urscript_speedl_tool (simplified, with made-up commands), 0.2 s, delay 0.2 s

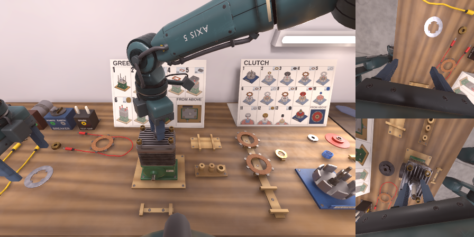R -56 305 310, 0 100 1, 52 0 -86, 30. L -362 321 231, 0 100 0, 1 0 100, 84. Base. Head 0 40. Camera 506, 0 64 77, 100 0 0

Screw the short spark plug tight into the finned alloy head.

right: speedl(in_tool([0.004, 0.004, -0.151, 0.00, 0.00, 0.00]), a=5)
right: rq_move(186)
left: speedl(in_tool([0.000, 0.000, 0.000, 0.00, 0.00, 0.00]), a=5)
left: rq_move(61)
set_base([0.000, 0.000, 0.00])
set_head([0.00, 0.00])
